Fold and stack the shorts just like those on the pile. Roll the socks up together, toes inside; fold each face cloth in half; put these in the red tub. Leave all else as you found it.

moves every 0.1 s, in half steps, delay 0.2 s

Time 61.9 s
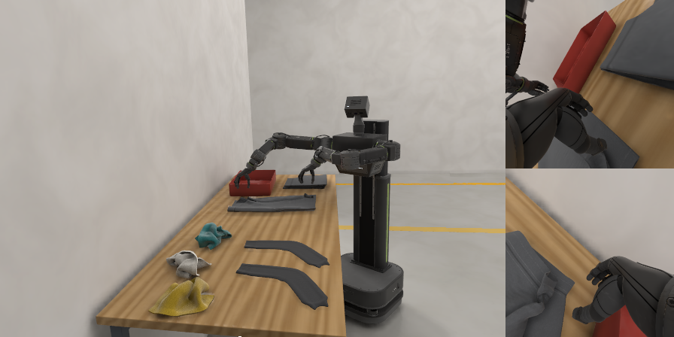C512 R479639782499600491401500512050t513508605i518571605m503571605r489571602l476573592e542583848 L577640792492598484589500455050t513492605i518429605m503429605r489429602l476427592e621592715

hold
R504494496500498500500t500499500i500501500m500501500 L501496486500496500500t500501500i500499500r500499500l501499500
R507490493r501501500l501501500 L498494472501494499500m500499500
R513484488499496501500 L495490450503490500500
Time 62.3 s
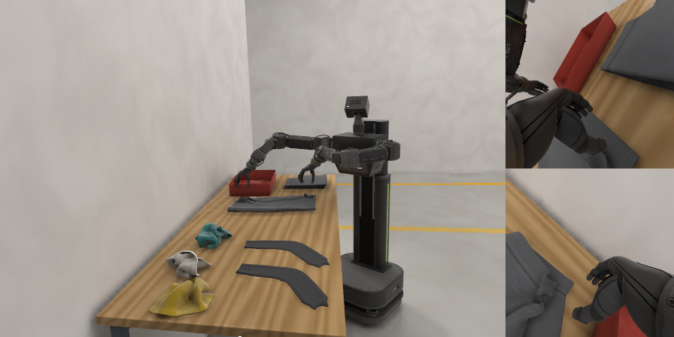C512 R479638782499600491401500512050t513508605i518571605m503571605r489571602l476573592e542583848 L577640791492599485589500455050t513492605i518429605m503429605r489429602l476427592e622591715

R518480484499494501500t500498500i500502500m500502500r500502500 L493488433504486499500t500502500i500498500m500498500r500498500l500499500e530496453
R524476478497492503500 L491488413507482499500e542470442
R526472476497492503500t500498500i500502500m500502500r500502500l500501500 L489486399509478498500t500502500m500498500l500499500e552466433
R532470473497492503500 L488484386510476499500i500499500l500499500
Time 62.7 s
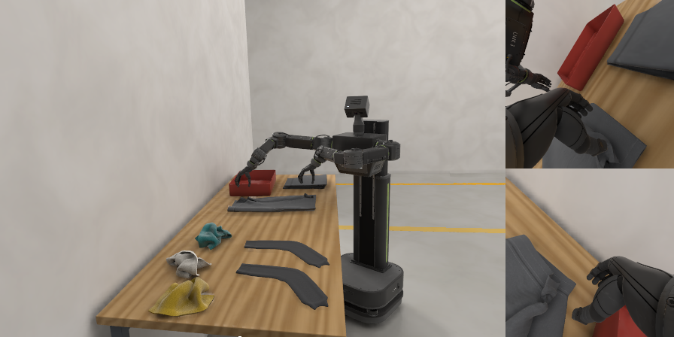C512 R481636779499600491400499509054t513506605i518572605m503572605r489573602l477574592e542582848 L575638782494599486592500461053t513493605i518427605m503427605r489427602l477425592e626590708

R534470472497492503500t500498500i500502500m500502500r500502500l500502499 L489484382510476499500t500502500i500499500r500499500l500499500
R535470470497490503500i500501500 L489486379509476498500m500499500
R537472472497490503500t500498500i500502500r500502500 L491488381509476498500t500502500i500498500m500498500r500498500l500499500
R539474472497490503500i500501500 L491488381509476498500
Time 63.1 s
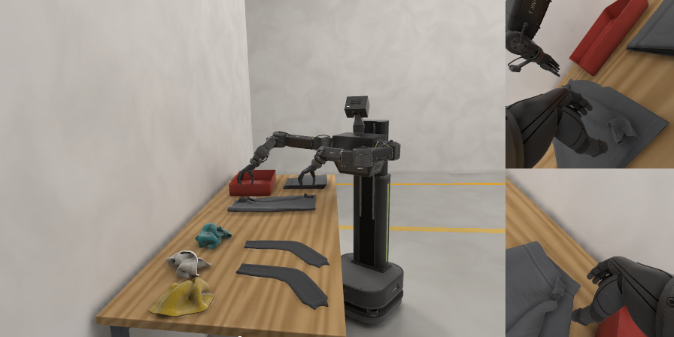C512 R486631775497599489400498505057t513505605i518574605m503574605r489575602l477575592e542581848 L573636764496600491596501473056t513495605i518426605m503426605r489426602l477424591e636588697

R541476473497490503500t500498500i500502500m500501500l499504499 L492490379509474498500t500502500i500498500m500498500r500498500l500498499
R541476473497490503500i500501500r500501500 L495492379509474498500e568498453
R544478473497490503500i500502500m500502500r500502500l499504499e502486496 L497494378510474499500t500502500i500498500m500499500r500498500
R545480475497490503500i500501500 L497494378511476500500i500499500l500497499
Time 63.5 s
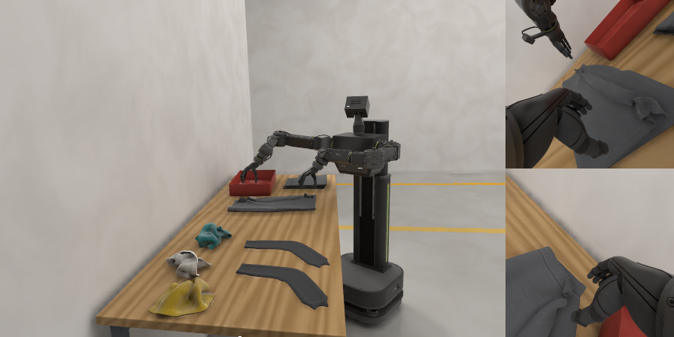C512 R491628770496599487400496499060t513503605i518576606m503575605r490576602l477576591e543580848 L572635746499600496599500487060t512497605i518424605m503424605r489424602l477425591e646588688

R546482476497488503500t500499500i500501500m500502500l500502499 L499496378514476503500i500499500m500499500
R548484475499488501500 L501500377518478505500t500501500i500499500l499496499
R548484475499486501500t500498500i500501500r500501500 L502500378520478506500t500502500m500498500r500499500
R551484475499486501500m500501500 L504502377521478508500i500499500
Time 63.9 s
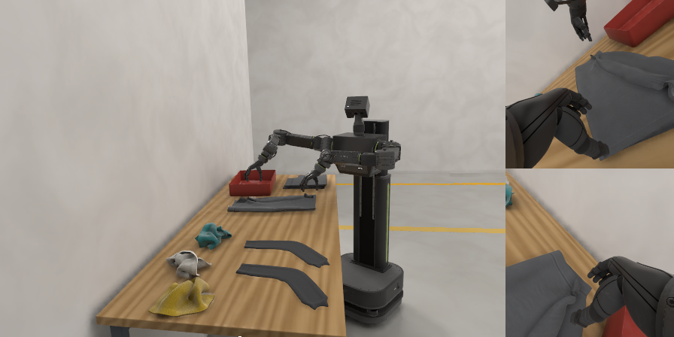C512 R498625767496599486400495493063t513502605i518577606m503577605r490578602l477577591e543578849 L571634727498600503600502500062t512498605i518423605m503423605r489423602l477422591e657589682

R552486477497486503500t500498500i500502500m500502500r500502500l499503499 L505502376522478509500i500498500r500498500l500498499
R553486475497486503500r500501500 L508504376522480509500i500499500
R553486475499486501500r500501500l500503499 L509506377524480511500t500501500i500498500m500499500
R555488474497486500500r500501500l500502499 L511506379521480511500i500499500
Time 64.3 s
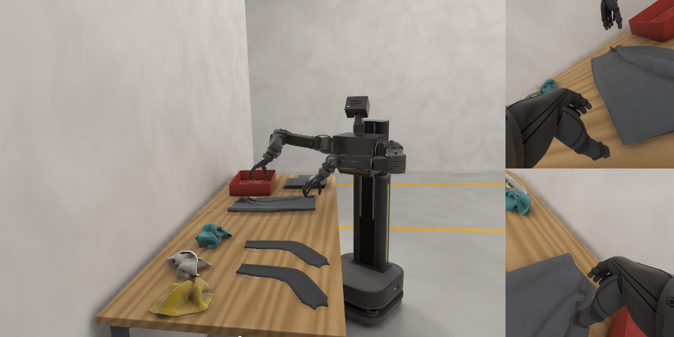C512 R506623763496599484401493486066t513500605i518579606m503579605r489579602l477579590e543577849 L571635708493599515599505511066t512500605i518421605m503422605r489421602l477422591e668594678

R558488474497486500500t500499500i500501500m500501500 L512508377521478511500t500501500m500498500r500499500l500497499
R559490476497484500500r500501500 L512508377522478509500i500499500
R559492476499484501500t500499500i500502500r500501500l500502499 L515510380522478509500t500501500r500498500l499497499e530522497
R555494477499486501500r500501500 L513510390519480509500e520516498
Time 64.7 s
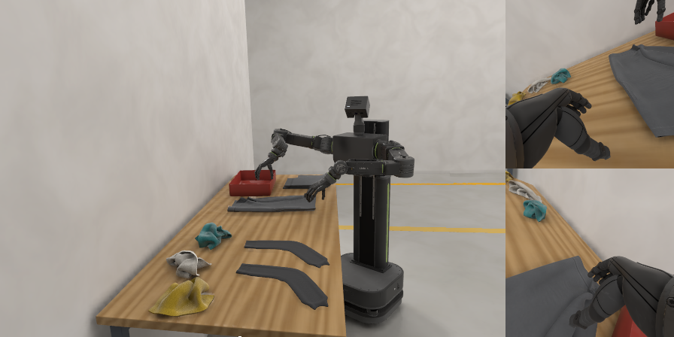C512 R514621758496598483403493478068t513499605i518579606m503580605r489580602l477579590e543577848 L572636689486596526597508523068t512501605i518420605m503420605r489420602l477420590e676598677

R549494479499488501500t500499500m500501500r500501500 L514510403517482509500i500499500
R542496483 L510508423515486508500
R530496489499494501500l499503499 L509506442511490506500
R521498494 L506504465
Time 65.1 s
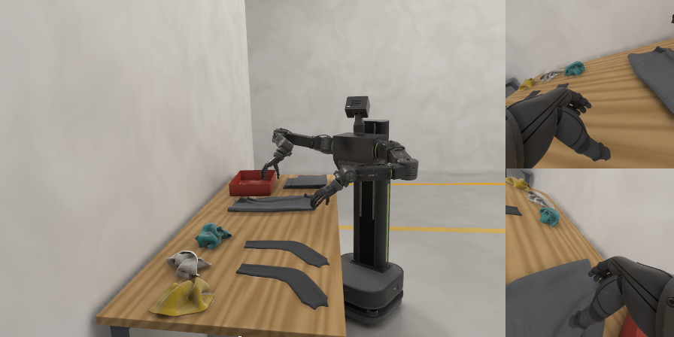C512 R522621755497598482404492472070t512498605i518581606m503580605r489581602l477579590e543576846 L574637673478591534594510533070t512502605i518419605m503420605r489419602l476419589e679600676

hold
R506498500499498499500 L503500494
hold
hold
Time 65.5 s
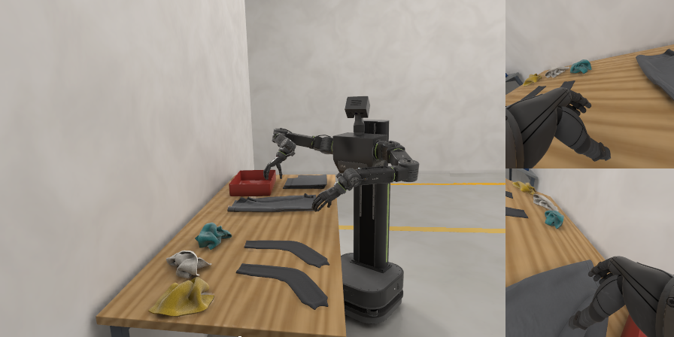C512 R524620754497598481405491470071t512498605i518581606m503581605r489581602l476582589e543576846 L574638669476590536593510536070t512502605i518419605m503420605r489419602l476419589e680602677

R501500501500500500500
hold
L501498501
hold
L500498503
hold
L500498503
R501498501
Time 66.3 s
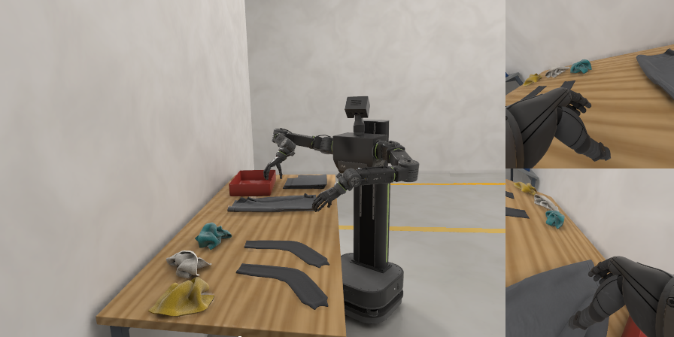C512 R524621754497598481405492470071t512498605i518581606m503581605r489581602l476582589e543576846 L574638669476590536593510536070t512502605i518419605m503420605r489419602l476419589e680602677

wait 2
R503498500
R510502496496502493500e500492494
R523508487489504483500e500490492
R541512473483506467500
R563516459474510451500
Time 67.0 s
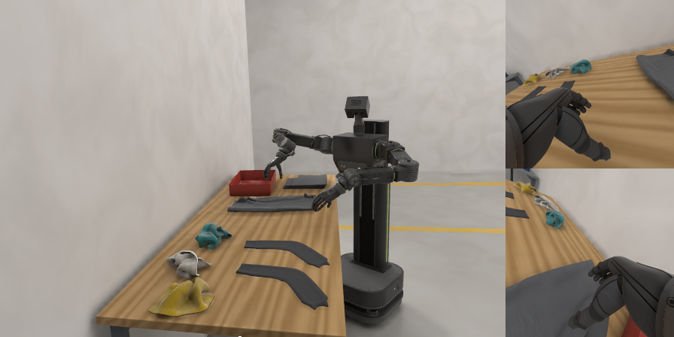C512 R525621753499598480405493471071t512498605i518581606m503581605r489581602l476582589e543575846 L574638669476590536593510536070t512502605i518419605m503420605r489419602l476419589e679602677

R583516445467516432500e495500477
R600510435461526413500e494502473
R618498424458536395500e494500470
R629480416454548376500e494500467
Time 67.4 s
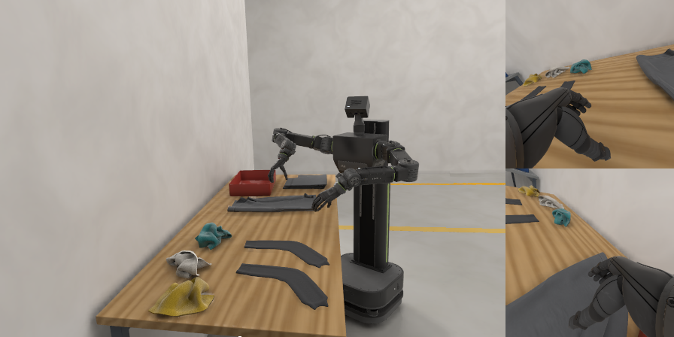C512 R535623746523591466404515476071t512498605i518581606m503581605r489581602l476582589e542575843 L574638669476590536593510536070t512502605i518419605m503420605r489419602l476419589e679602677

R631460409456560358500e495502462
R623438403463570341500e493506457
R605418398470582326500e493510454
R578404396479590312500e493512452
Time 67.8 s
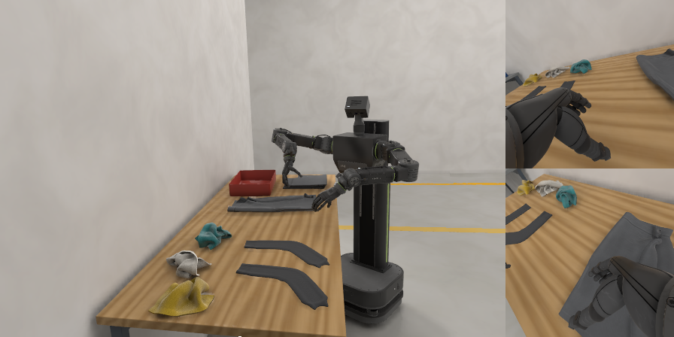C512 R556620732559551437428569488071t513498605i518581606m503581605r489581602l476582589e541575837 L574638669476590536593510536070t512502605i518419605m503420605r489419602l476419589e679602677

R547400397490598300500e495514450
R508406400503602291500e495518450
R474426407513604284500e496518449
R448452414520604280500
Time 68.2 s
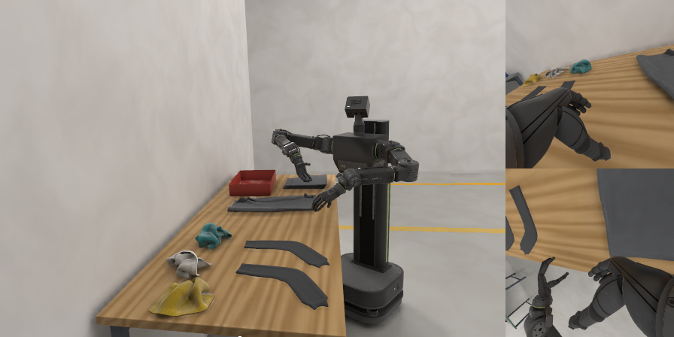C512 R568603715538488408516598493071t513498605i518581606m503581605r489581602l476582589e541576829 L574638669476590536593510536070t512502605i518419605m503420605r489419602l476419589e679602677

R431488428527604279500
R426522443530604282500
R430556459534604289500
R444582475535602299500
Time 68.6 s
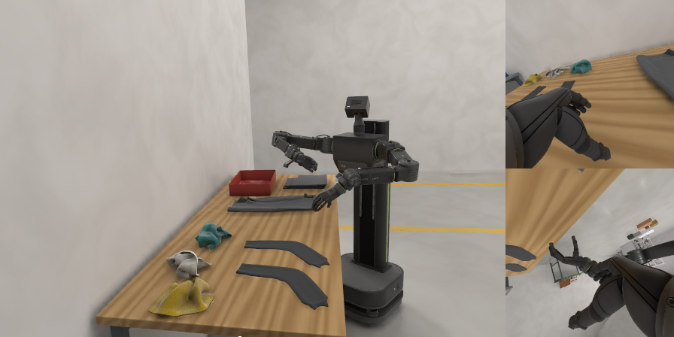C512 R558596701467497406590528467071t513498605i518581606m503581605r489581602l476582589e541579821 L574638669476590536593510536070t512502605i518419605m503420605r489419602l476419589e679602677

R462602491539600312500
R481610506540596328500
R501610516540592346500e506522456
R517604525542586366500e506520462
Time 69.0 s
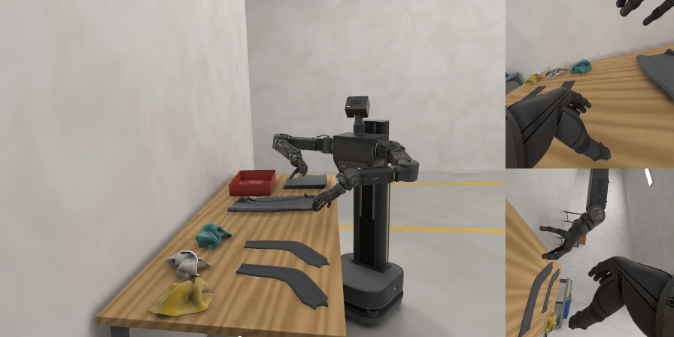C512 R549610697455563437547456423071t513498605i518581606m503581605r489581602l476582589e541582815 L574638669476590536593510536070t512502605i518419605m503420605r489419602l476419589e680602677

R528592531541576386500e506516468
R534578531538566405500e505512473
R536562530534554425500e505510476
R532546525526542443500e505508479
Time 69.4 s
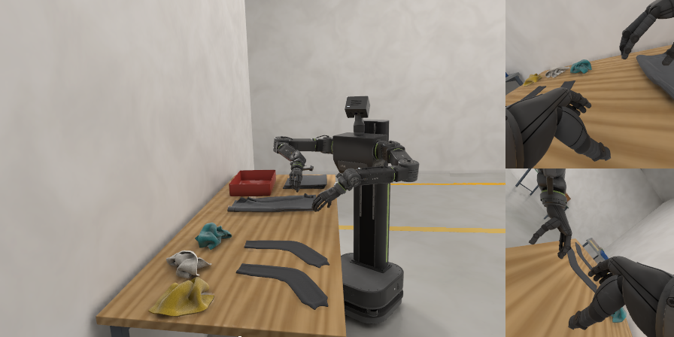C512 R552628702493595468476468409071t513498605i518581606m503581605r489581602l476582589e542585810 L574638669476590536593510536070t512502605i518419605m503420605r489419602l476419589e680601677

R523530519520530463500
R514516512512518478500
R507506507
hold
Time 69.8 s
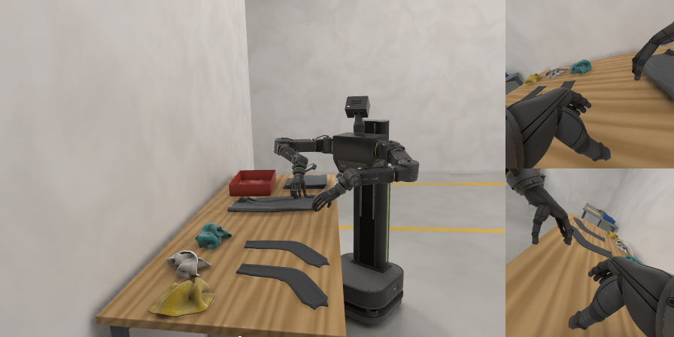C512 R557635706517597481449492414071t513498605i518581606m503581605r489581602l476582589e542586807 L574638669476590536593510536070t512502605i518419605m503420605r489419602l476419589e680602677

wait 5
R500498503
hold
hold
hold
B500500499
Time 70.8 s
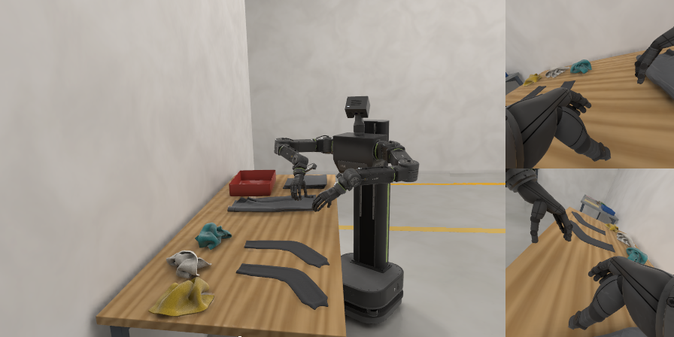C512 R557636706520596482447495416071t513498605i518581606m503581605r489581602l476582589e542586807 L574638669476590536593510536070t512502605i518419605m503420605r489419602l476419589e680602677

B501503494
B503508485
B506514475
B508519465
B510524456
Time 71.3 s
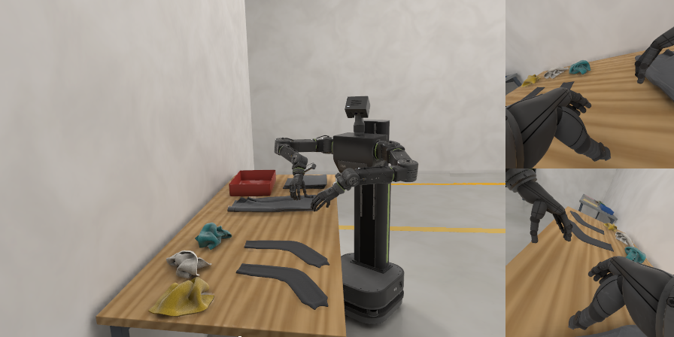C512 R555636708519596482444495417071t513498605i518581606m503581605r489581602l476582589e544586809 L571638670477590537594510533070t512502605i518419605m503420605r489419602l476419589e676602673

B512528447
B514532440
B516536433
B517538428
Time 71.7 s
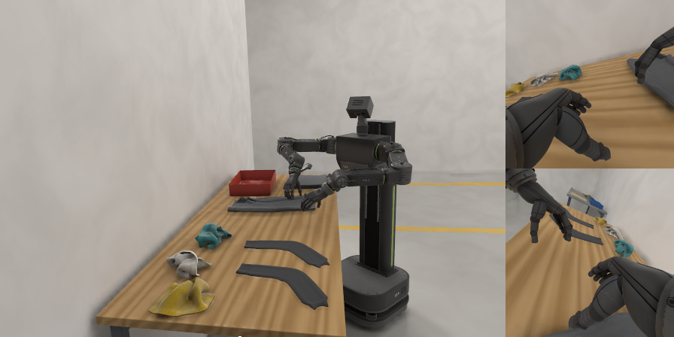C512 R547636712516596479433495426071t513498605i518581606m503581605r489581602l476582589e550586815 L557638673483590540597510520070t512502605i518419605m503420605r489419602l476419589e660602661

B518540423
B519542420
B520543418
B520543418
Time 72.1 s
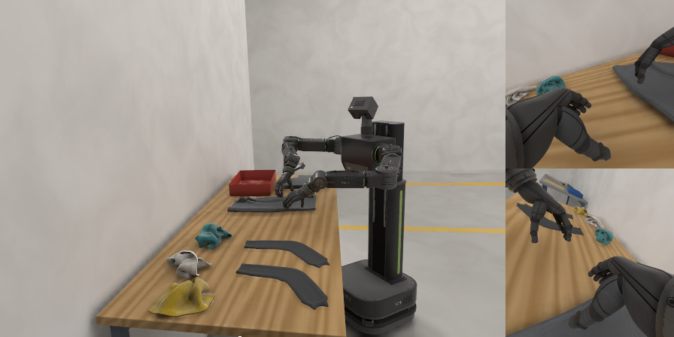C512 R536636723511596476419495442071t513498605i518581606m503581605r489581602l476582589e561586823 L537638682492590543599510498070t512502605i518419605m503420605r489419602l476419589e634602648

B520543419
B519542421
B518540425
B517537429
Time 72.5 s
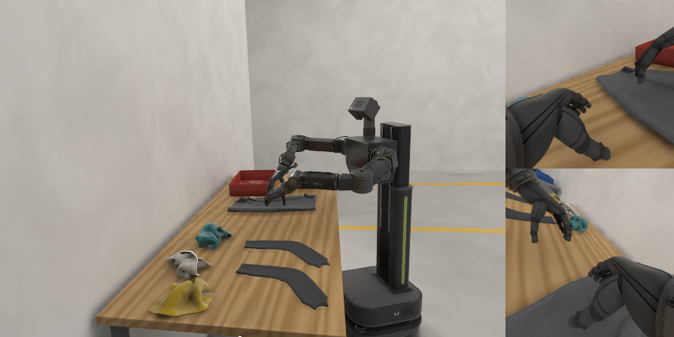C512 R526636737505596474407495463071t513498605i518581606m503581605r489581602l476582589e575586828 L517638697502590543596510474070t512502605i518419605m503420605r489419602l476419589e603602641

B516534435
B514531442
B511527449
B509522458
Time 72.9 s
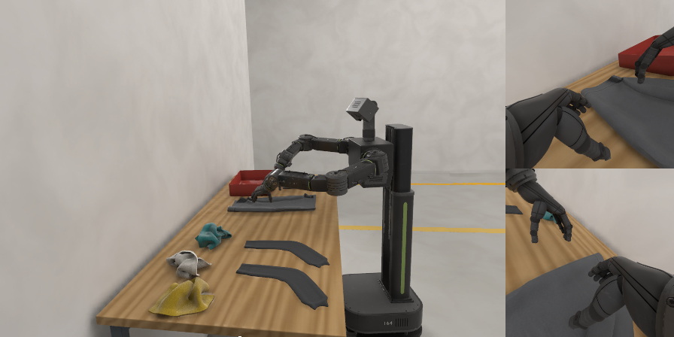C512 R520636750500596474402495483071t513498605i518581606m503581605r489581602l476582589e586586829 L504638713511590542589510455070t512502605i518419605m503420605r489419602l476419589e578602640

B507517467
B505513477
B503507487
hold
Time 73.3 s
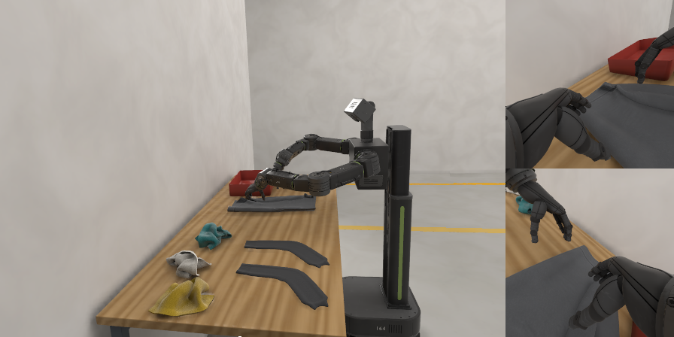C512 R518636758497596474400495495071t513498605i518581606m503581605r489581602l476582589e593586829 L498638723516590540583510445070t512502605i518419605m503420605r489419602l476419589e564602642

hold
hold
hold
hold
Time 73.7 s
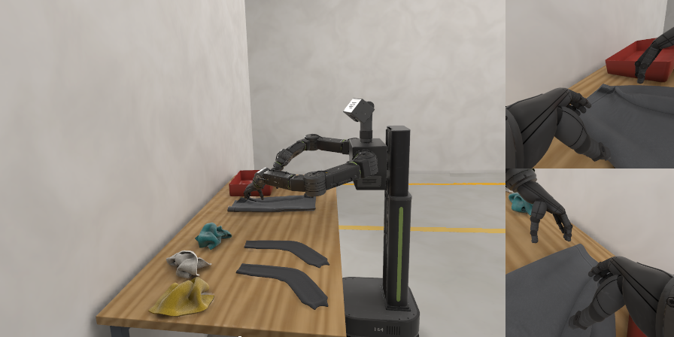C512 R518636760496596474400495496071t513498605i518581606m503581605r489581602l476582589e593586829 L497638725516590540582510444070t512502605i518419605m503420605r489419602l476419589e563602642

R504506499 L504504504
R509512498 L508510509
R514522495 L512518516
R517530492 L515526519
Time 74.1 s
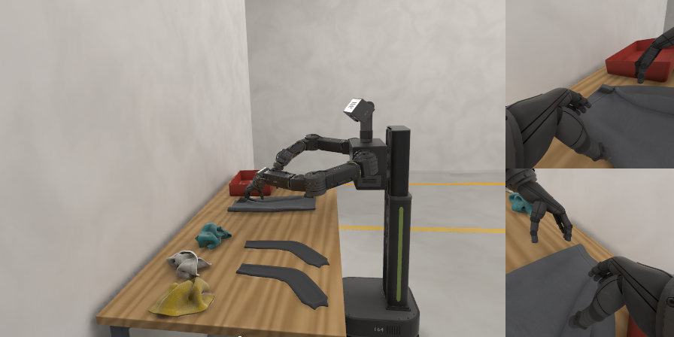C512 R518636759497596474400495496071t513498605i518581606m503581605r489581602l476582589e593587830 L497638725516590540582510444070t512502605i518419605m503420605r489419602l476419589e563602642

R523540490 L519536526
R526548487 L521544532
R530554486 L521548535500502500500
R530556486 L524548535
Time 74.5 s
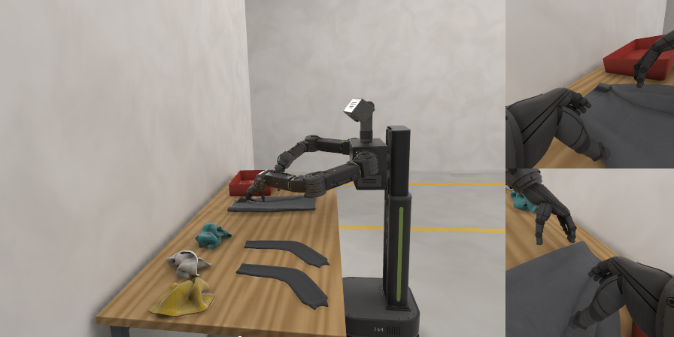C512 R521641758496596474400495496071t513498605i518581606m503581605r489581602l476582589e593590830 L499643728516590540582510444070t512502605i518419605m503420605r489419602l476419589e563604644

R529552487500502500500 L523544533
R525546488e499522499 L521538529
R520536490 L517530525e495510515
R514526492 L513524518
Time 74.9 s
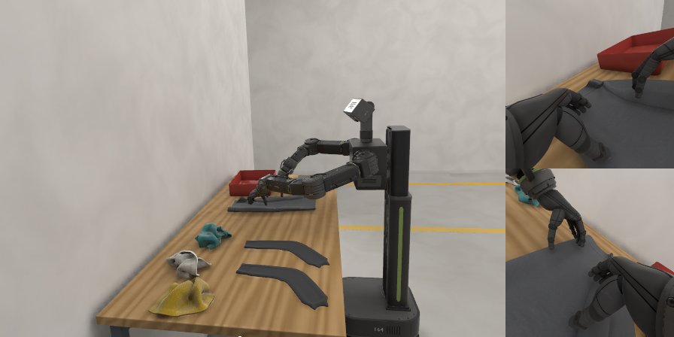C512 R525650756496596474400495496071t513498605i518581606m503581605r489581602l476582589e593595830 L502650733517590540582510443070t512502605i518419605m503420605r489419602l476419589e562607646

R510514496 L508514512
hold
R504502499
hold
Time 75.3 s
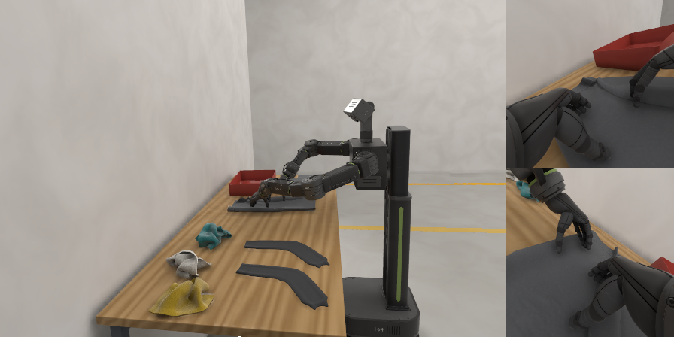C512 R527654755496596474400495497071t513498605i518581606m503581605r489581602l476582589e593596829 L504654736517590540582510443070t512502605i518419605m503420605r489419602l476419589e562608647

hold
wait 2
L503502500
hold
L503504500
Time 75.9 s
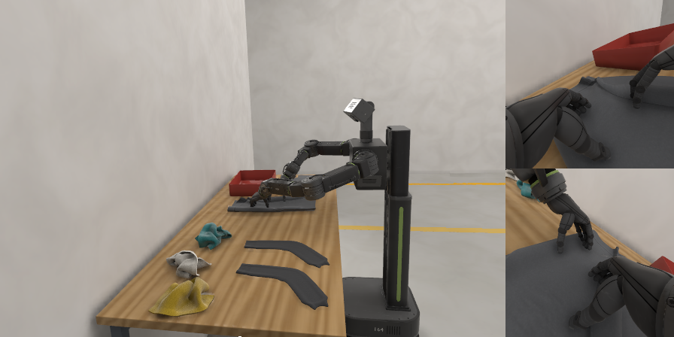C512 R527654755496596474400495497071t513498605i518581606m503581605r489581602l476582589e593596829 L504654737517590540582510443070t512502605i518419605m503420605r489419602l476419589e562608647

L503504500
L503506500
hold
L503504500
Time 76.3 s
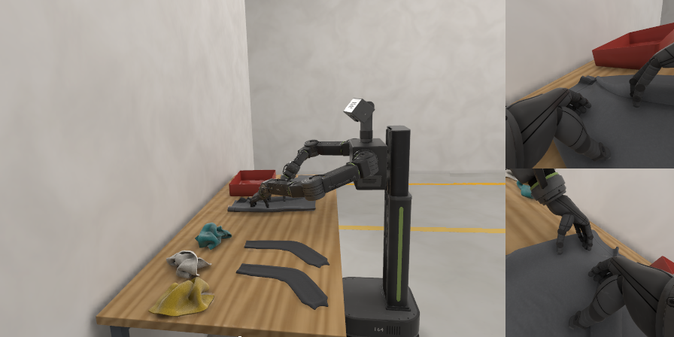C512 R527654755496596474400495497071t513498605i518581606m503581605r489581602l476582589e593596829 L504655736517590540582510443070t512502605i518419605m503420605r489419602l476419589e562608647

L503504500
L503506500
L503506500
L503506500
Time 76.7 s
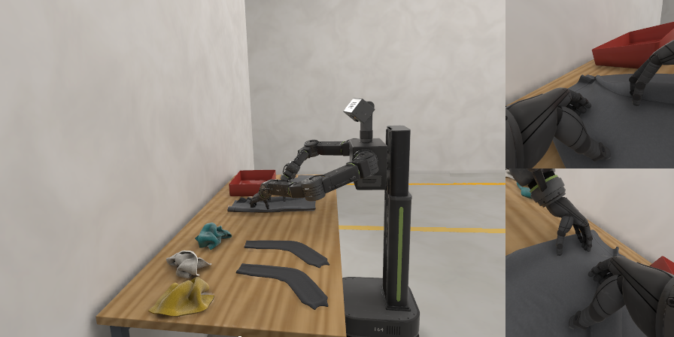C512 R527654755496596474400495497071t513498605i518581606m503581605r489581602l476582589e593596829 L504656736517590540582510443070t512502605i518419605m503420605r489419602l476419589e562609647

L503506500
L503498500
Lt500501500m500499500
hold
Lr501500500
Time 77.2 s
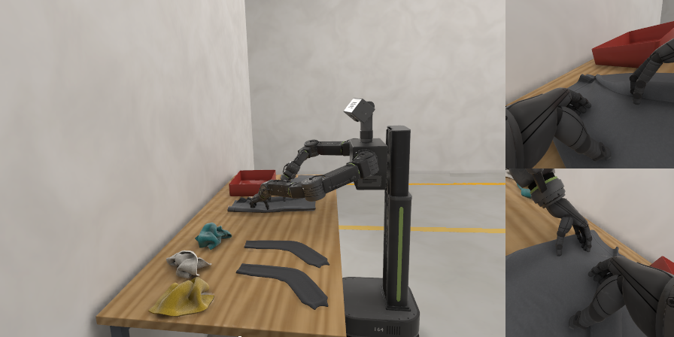C512 R527654755496596474400495497071t513498605i518581606m503581605r489581602l476582589e593596829 L504656736517590540582510443070t513502605i518419605m503420605r489419602l476419589e562609648

hold
Lt500500499
hold
Lr499500500
hold
R503500500 L501500501
R504504499
R504508499 L503502503t499500500
R506510497 L504502502499500499500
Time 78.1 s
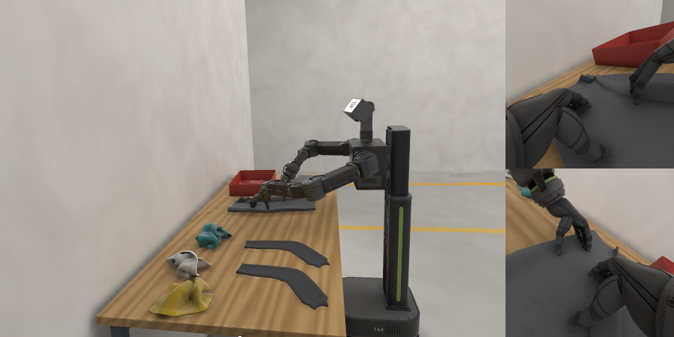C512 R527654755496596474400495497071t513498605i518581606m503581605r489581602l476582589e593596829 L504656736517590540582510443071t513502604i518419605m503419605r489419602l476419589e562609648

R504510496 Lt499500501
hold
L501502501
hold
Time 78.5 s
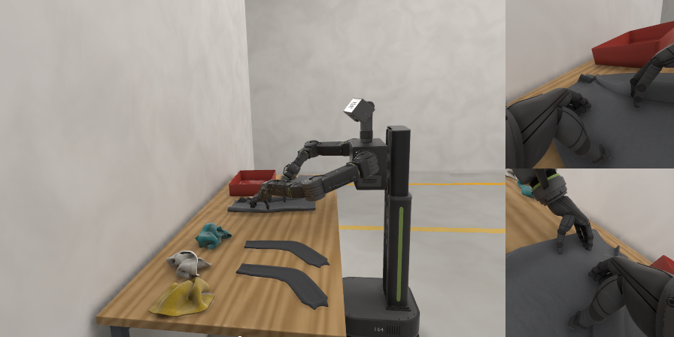C512 R528656754496596474400495497071t513498605i518581606m503581605r489581602l476582589e592597829 L504657736517590539582509443071t512502604i518419605m503419605r489418602l476419589e562609648

Lr500501500
L503502500
hold
R503500503 Lr501500500
R504498507
R506498516
R509498522
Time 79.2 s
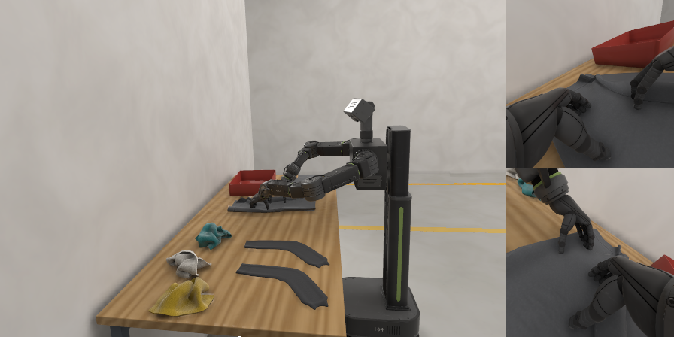C512 R528656754496596474400495497071t513498605i518581606m503581605r489581602l476582589e593597829 L504657736518590539582509443071t512502605i518419605m503419605r490419602l476419589e562609648

R511500530 Lt500500499
R514500536 Lr499500500
R517500542
R518500546
